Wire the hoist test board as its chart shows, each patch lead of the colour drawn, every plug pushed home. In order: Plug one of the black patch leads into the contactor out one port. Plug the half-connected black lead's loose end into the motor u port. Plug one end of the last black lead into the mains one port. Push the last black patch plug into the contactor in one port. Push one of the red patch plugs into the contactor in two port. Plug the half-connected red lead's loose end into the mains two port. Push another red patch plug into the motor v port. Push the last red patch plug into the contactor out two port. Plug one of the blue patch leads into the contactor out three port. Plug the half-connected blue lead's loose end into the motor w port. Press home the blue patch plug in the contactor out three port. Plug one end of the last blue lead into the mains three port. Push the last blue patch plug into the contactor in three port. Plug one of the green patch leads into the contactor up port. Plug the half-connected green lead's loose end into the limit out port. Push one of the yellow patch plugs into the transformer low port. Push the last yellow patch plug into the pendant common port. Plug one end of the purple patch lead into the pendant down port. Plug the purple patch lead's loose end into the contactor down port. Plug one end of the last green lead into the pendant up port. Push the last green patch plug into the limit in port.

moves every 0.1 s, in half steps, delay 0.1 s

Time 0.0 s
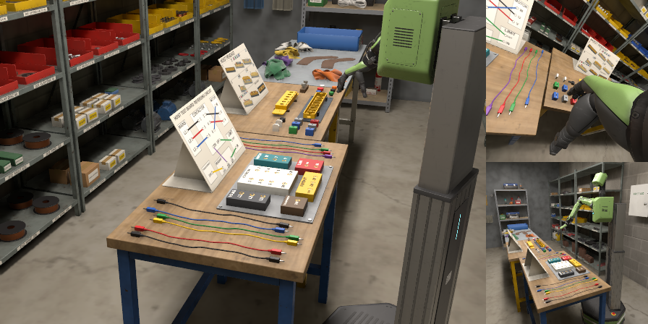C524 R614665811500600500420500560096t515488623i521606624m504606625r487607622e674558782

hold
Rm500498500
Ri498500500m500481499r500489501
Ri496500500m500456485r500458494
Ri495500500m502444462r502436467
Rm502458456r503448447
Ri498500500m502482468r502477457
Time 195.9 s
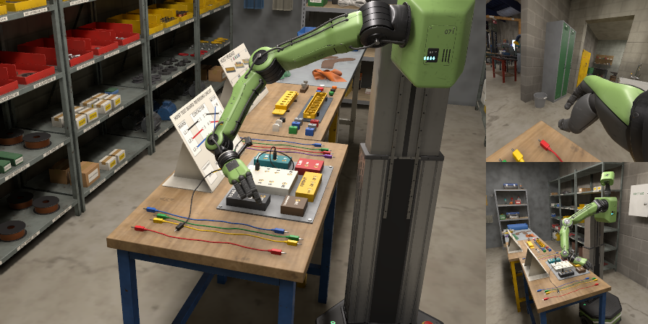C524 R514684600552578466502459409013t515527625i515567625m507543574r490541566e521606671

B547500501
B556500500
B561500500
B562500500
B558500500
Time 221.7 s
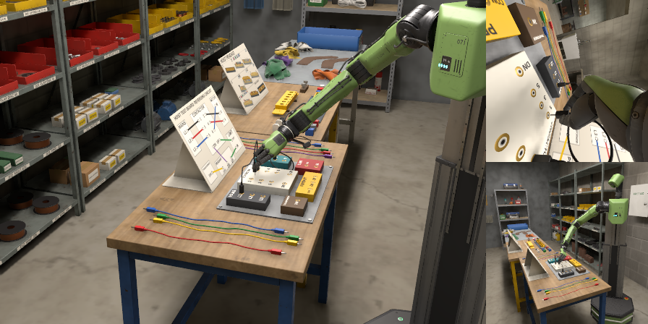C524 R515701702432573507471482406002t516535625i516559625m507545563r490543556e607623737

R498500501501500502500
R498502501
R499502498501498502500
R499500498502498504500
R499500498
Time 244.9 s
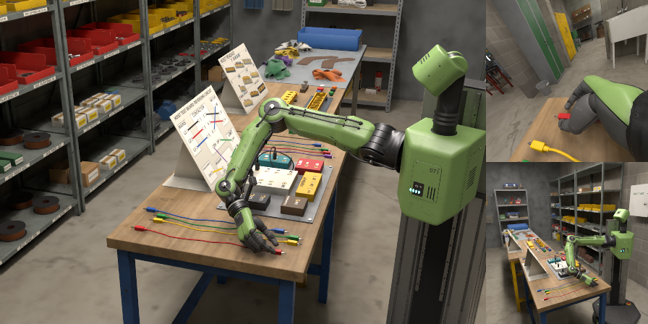C524 R526718595578559479474500403013t515527624i515567625m506543574r490541566e528645672

R502506500
R502506498
R502506498500500502500
hold
R500504500500500502500
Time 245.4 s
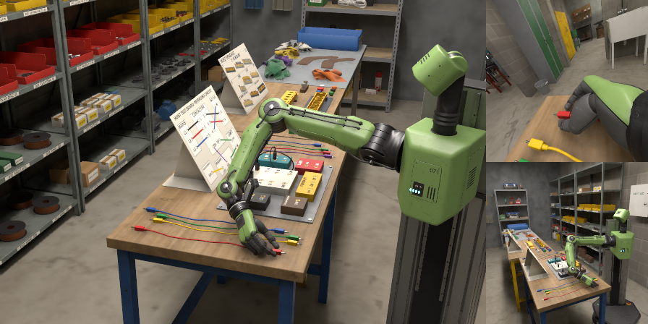C524 R526719595576561479474500403013t515527624i515567625m506543574r490541566e528645672

hold
R500502500500500502500
R500502500
Rt500500501
hold
Rt499504500i500495500
Rt499505500
Rt499506500i500494500
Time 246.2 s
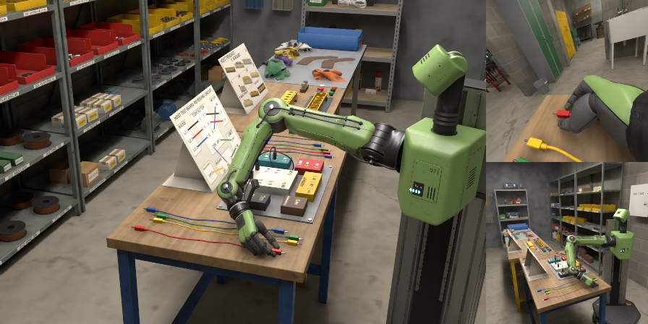C524 R526720595576562480474500403011t516529625i515565626m506543574r490541566e528645671

Rt499505500i500494500
Rt499505500i501494500
Rt499505500i501493500
Rt499502499i500497499
Rt499509496i501490496m500500499r500500499
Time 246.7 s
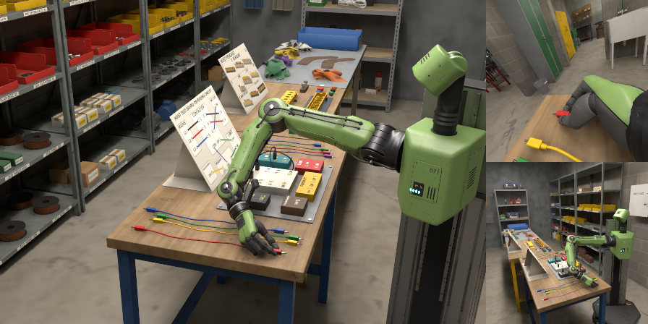C524 R526720595576562480474500403002t516534625i516559627m506543574r490541566e528645671

Rt500518493i503482492m500500497r500500497
Rt501524491i504477490
Rt501517494i503484494m500500497r500500497
Rt501519493i503482493m500500497r500500497
R500498500t501520492i501480491m500500497
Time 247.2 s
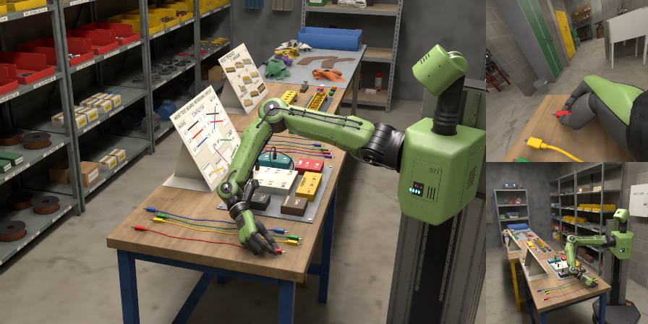C524 R526720595576562480474500403000t516535624i518558626m506543571r490541562e528645671

R500494500500500498500t500513496i500486495m500500497r500500497
R500492500t501510497i500489496m500500497
R500490500497500496500m500500497r500501497
R500488500497500496500m500500497r500501497
R500488500499500496500m500500497
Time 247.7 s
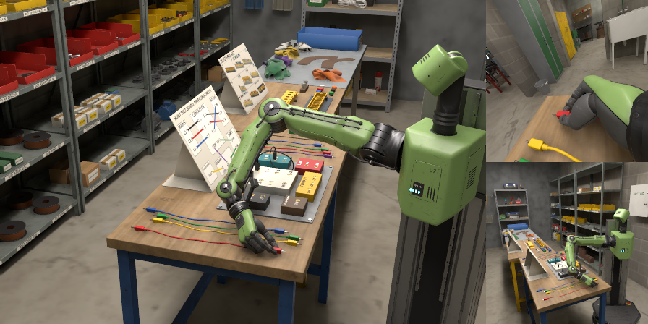C524 R526718595577560479474499403001t516535624i516558626m506544566r490541558e528645672

R502488500499500494500
R502488500499500494500m500501498r500501499
R504488499499498494500
R504486499499498494500
R504484497499498494500
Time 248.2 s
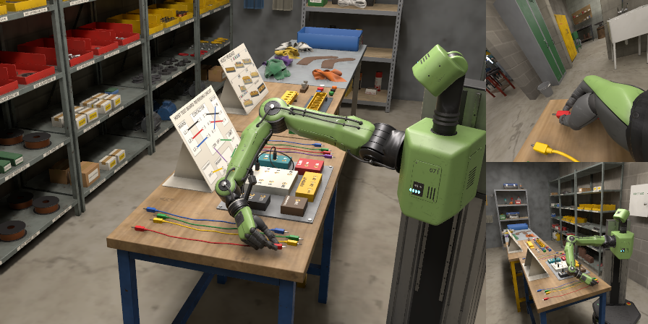C524 R527715595580556479475500403001t516535624i516558626m506545563r490543556e528645672

R504484497497498495500
R506484499497498495500
R506484499499498494500
R504484499499498494500
R504482497497498495500
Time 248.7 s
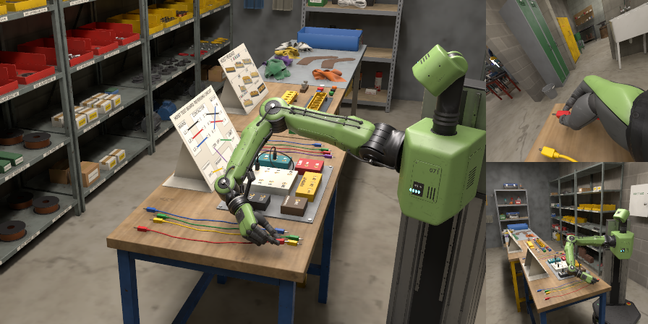C524 R528711595583552480476499403001t516535624i516558626m506545563r490543556e529645673

R505482497496498493500
R506482499498498492500
R506484499499498494500
R506484499497498496500
R506486499
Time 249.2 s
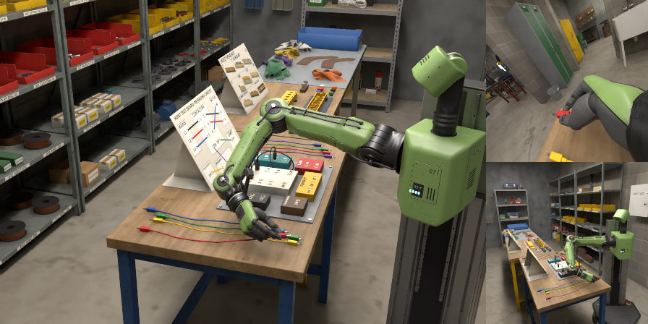C524 R529706594586547480478498402001t516535624i516558626m506545563r490543556e529646674

R504490499500500498500
R502494500t503511497
R502498500500500498500
hold
hold
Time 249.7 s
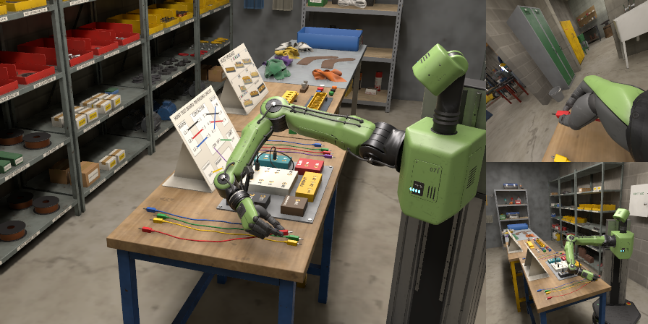C524 R530704594587545480478498402001t517535624i516558626m506545563r490543556e529645674

R500500500
R500500500500498500500
R504494497498496502500
R507486493496494503500
R508478490495494505500
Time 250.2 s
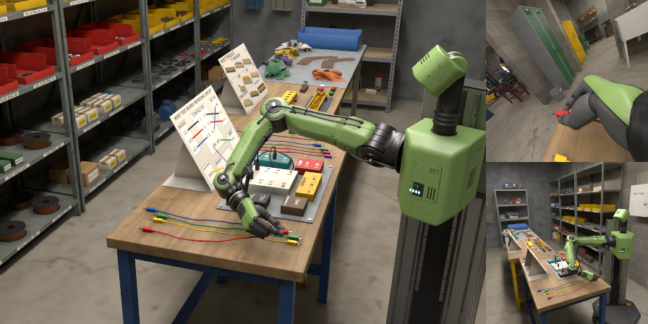C524 R530704594587546481480497402001t517535625i516558626m506545563r490543556e529644673

R510472490495492507500
R510468490494488509500
R508468490492486510500
R508470490492486510500
R506468491492488510500
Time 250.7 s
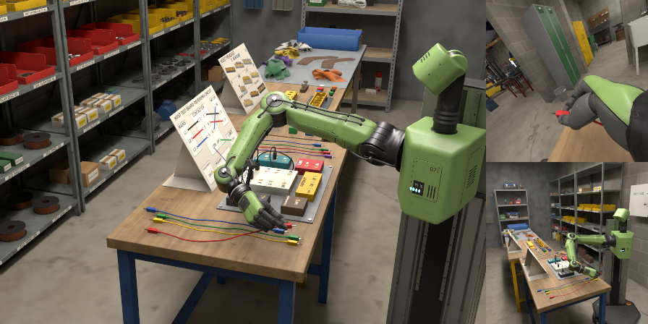C524 R532697591585551487490490401001t518535625i516558626m506545563r490543556e529640671

R505466493492488512500t500511497i501490497
R505470495492488512500
R503472495490488512500
R501474496490488512500
R498474498491490514500
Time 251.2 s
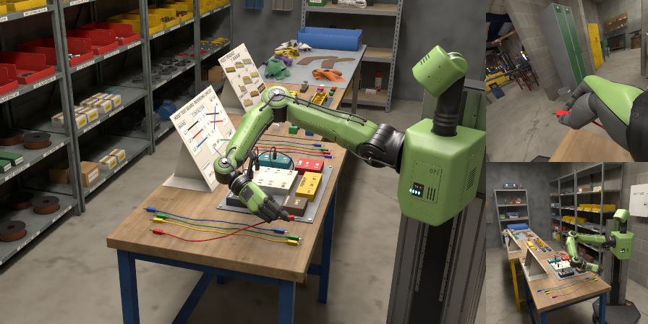C524 R533689590580560492503482402001t517535625i516558626m506545563r490543556e529634669

R498474498491490514500
R496474499491488516500
R494476499491488516500
R493476497489490517500
R494476499489490517500
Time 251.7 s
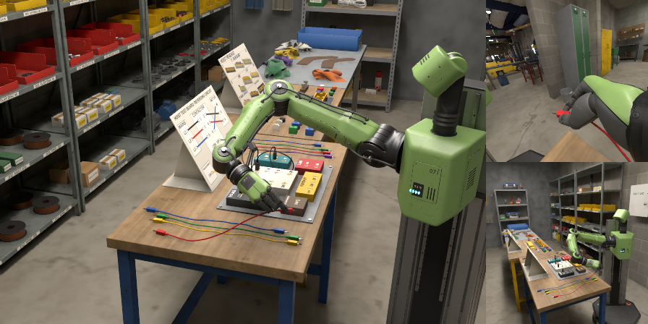C524 R531683590571570494516475404001t517535625i516558626m506545563r490543556e530628668

R492476500489490517500
R490476500489490517500
R488476500489490517500
R486476501489490517500
R486478501490490518500
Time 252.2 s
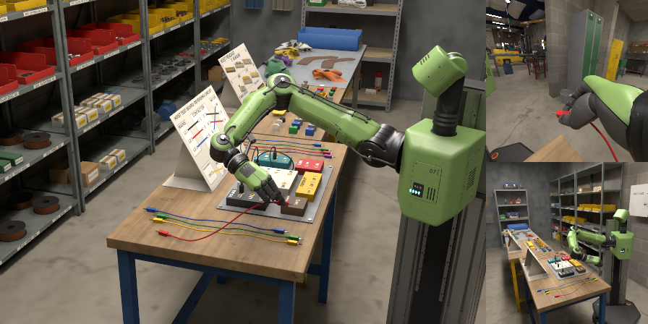C524 R528677589561579493529469409001t517535625i516558626m506545563r490543556e531623666

R486478501490490518500
R488480500491490516500
R490484500492492512500
R492488502494494509500
R492492502495496507500
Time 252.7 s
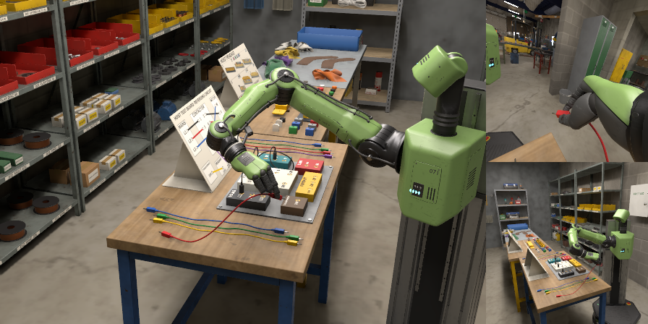C524 R524672590550586490540467415001t517535625i516558626m506545563r490543556e532619665

R496494501
hold
hold
hold
hold
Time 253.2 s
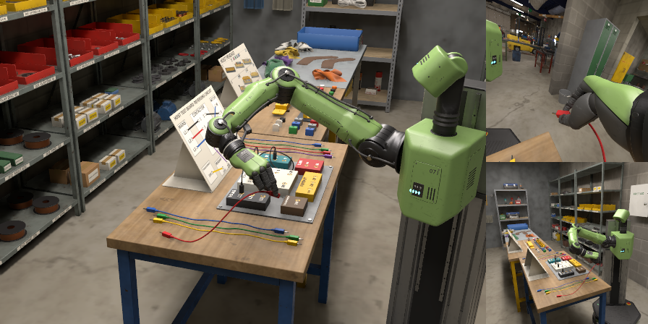C524 R523671590548587489542467416001t517535625i516558626m506545563r490543556e533618665

hold
hold
hold
Rt500510497i502488496 B495500494
B485500482
B471501465
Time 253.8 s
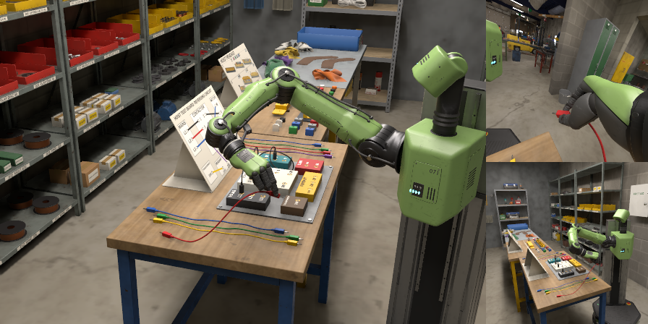C524 R524671591548587489542467415001t517535625i516558626m506545563r490543556e535618669

R504496507 B458502449
B449503438
B443504432
B440504430
B441504432
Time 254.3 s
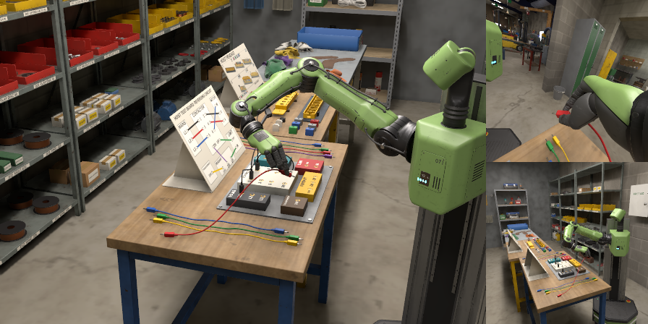C524 R538671635545587479523467409001t517535625i516558626m506545563r490543556e568618711

B446503437
B455502447
B466501461
B480501476
hold
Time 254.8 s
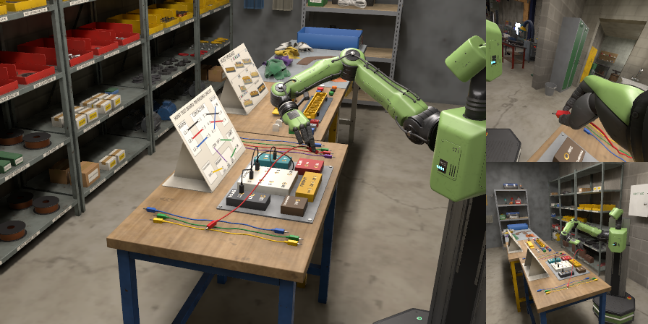C524 R561671673539587471505466406001t517535625i516558626m506545563r490543556e600618738

R497502495
R496502495
hold
hold
hold
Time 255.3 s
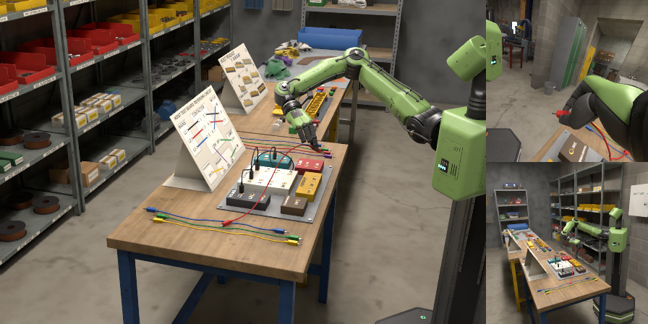C524 R562671673539587471505467406001t517535625i516558626m506545563r490543556e600618738

hold
hold
hold
hold
hold
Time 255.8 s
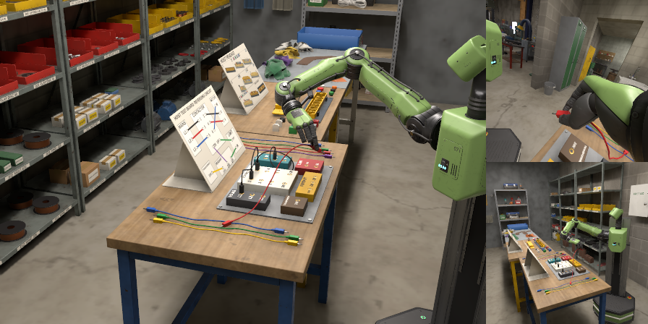C524 R561671673539587471505467406001t517535625i516558626m506545563r490543556e600618738

hold
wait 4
R500496500
R500492500e500494500
Re500492500
hold
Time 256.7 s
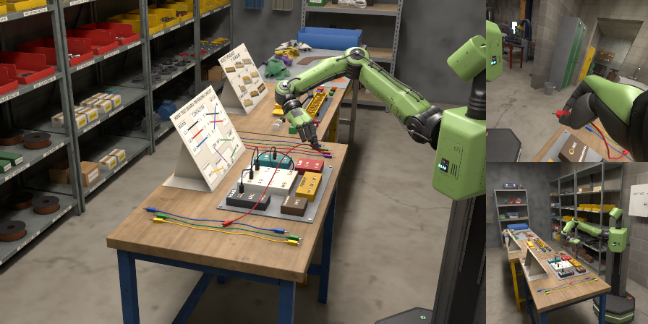C524 R561670673539587471505467406001t517535625i516558626m506545563r490543556e600617738

hold
hold
hold
R502498499
hold
hold
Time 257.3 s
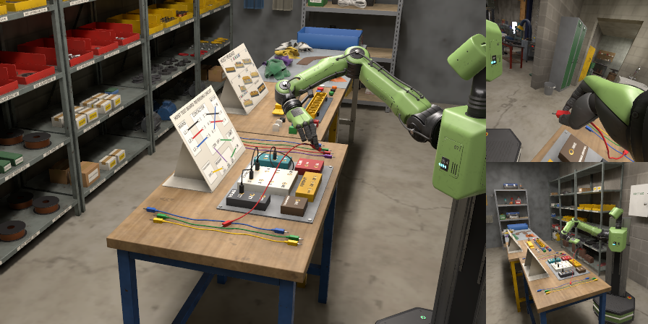C524 R562670673539587471505467406001t517535625i516558626m506545563r490543556e600617738

hold
hold
hold
hold
hold
R496500501501498504500
